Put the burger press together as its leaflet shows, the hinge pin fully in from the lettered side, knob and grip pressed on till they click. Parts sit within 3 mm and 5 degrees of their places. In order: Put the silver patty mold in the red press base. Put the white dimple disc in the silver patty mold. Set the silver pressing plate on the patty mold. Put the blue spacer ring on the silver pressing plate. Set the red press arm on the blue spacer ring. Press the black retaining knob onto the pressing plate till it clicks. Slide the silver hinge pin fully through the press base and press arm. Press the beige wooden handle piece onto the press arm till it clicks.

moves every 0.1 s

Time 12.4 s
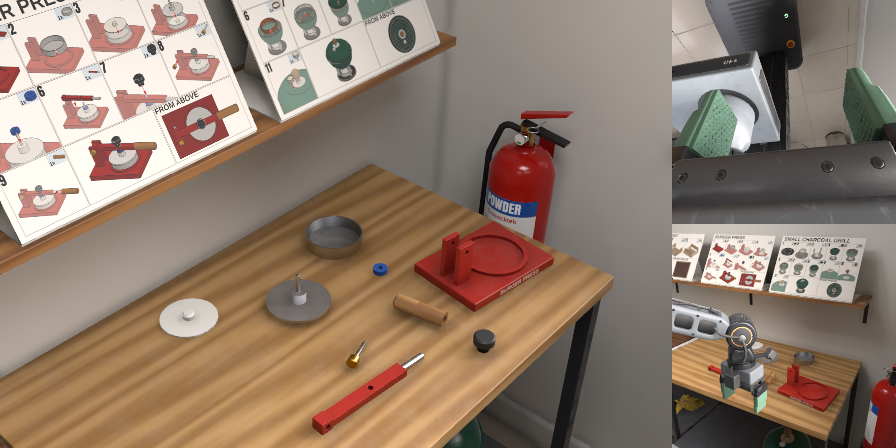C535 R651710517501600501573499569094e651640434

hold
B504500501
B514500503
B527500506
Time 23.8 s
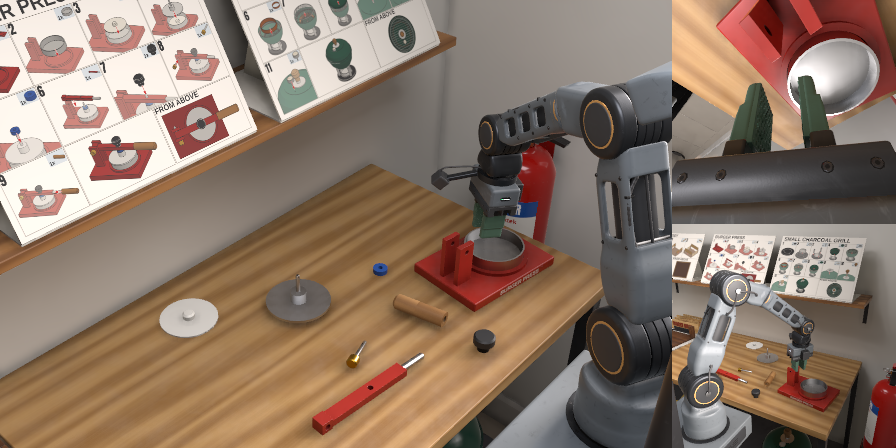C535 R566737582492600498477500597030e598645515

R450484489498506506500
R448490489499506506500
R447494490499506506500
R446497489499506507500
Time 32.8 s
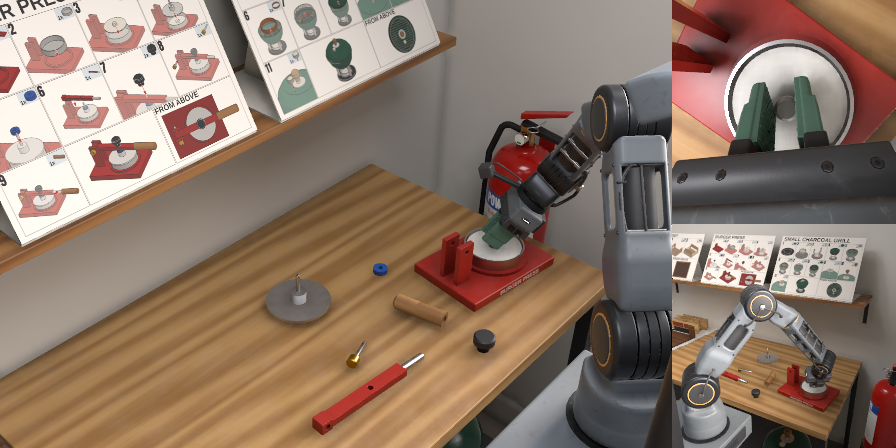C535 R575756598443582506511500599020e606655535

R500509500
R500507500
R500505500
hold
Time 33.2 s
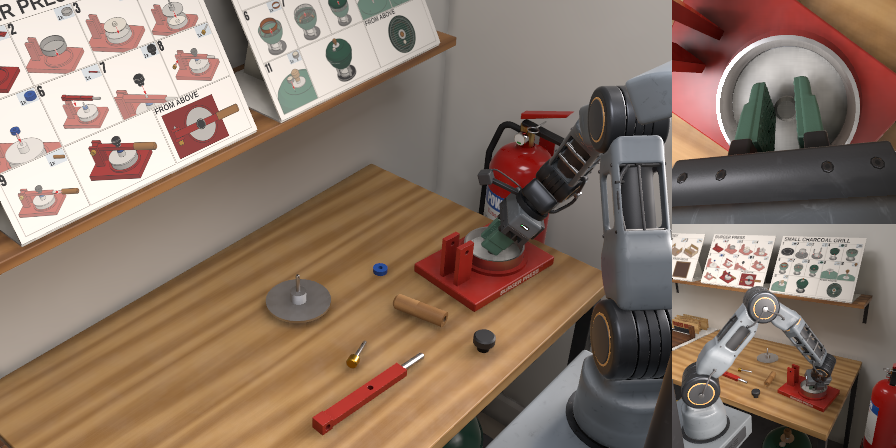C535 R575759598443582506511500599020e606656537

hold
R500501500500500500517
hold
hold
hold
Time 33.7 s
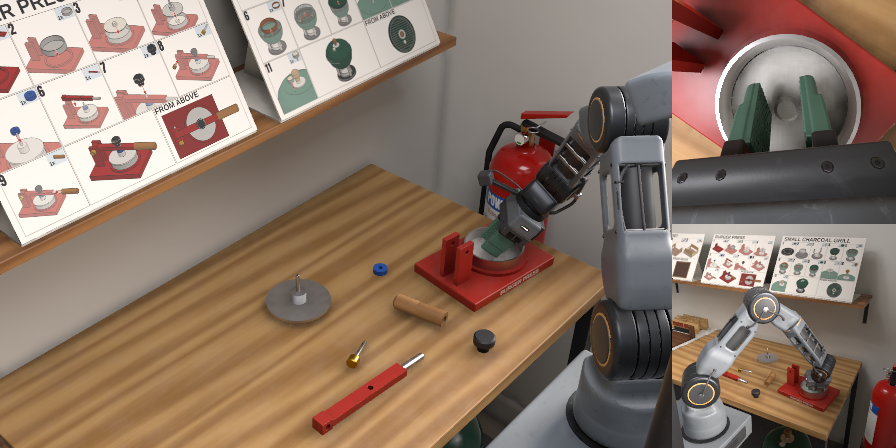C535 R575760598443582506511500599032e606657537

hold
hold
R500498500
R500491500
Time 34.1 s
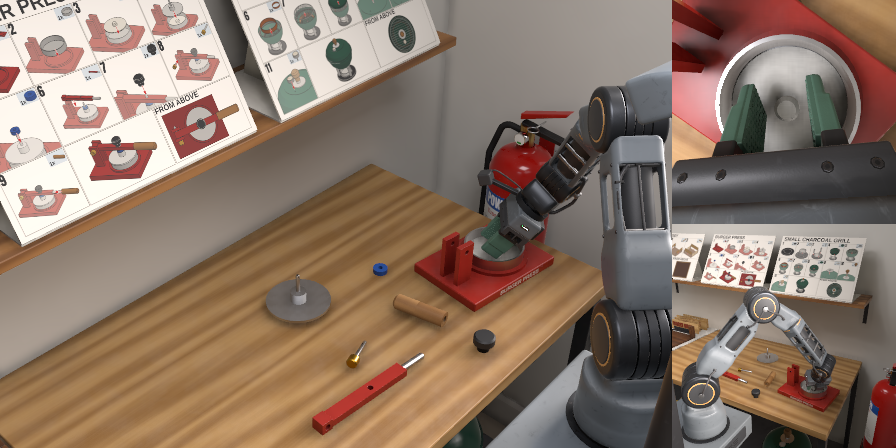C535 R575759598443582506511500599037e606656537

R500481499500499500500
R497470498500498498500
R491463496500496496517
R479464492500494494500
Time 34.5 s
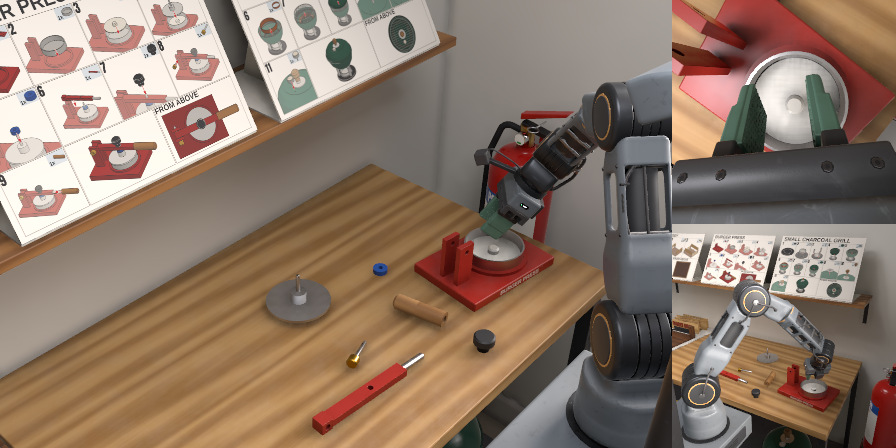C535 R572745597446584504507499600037e605651530

R468469489499492493500
R460477487499492492500
R457485486500492492500
R455491485500491492500
